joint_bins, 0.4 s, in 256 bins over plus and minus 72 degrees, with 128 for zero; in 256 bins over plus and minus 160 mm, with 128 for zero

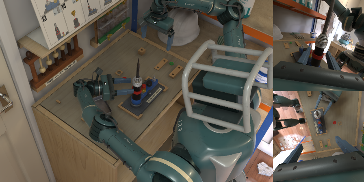R joints 131 47 -101 95 -60 107 -41, 420 -239 1226, -1 0 -100, 100 0 -1, 110. L joints 83 -8 -122 28 17 97 69, 459 -123 1028, -67 -74 -8, -74 67 1, 52. Torso joints 419. Base. Camera -99 639 2101, 37 -54 -76, -80 -60 4

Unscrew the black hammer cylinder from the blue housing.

128 128 128 128 128 128 128 255 131 130 129 145 128 114 125 106 128 128 128 128
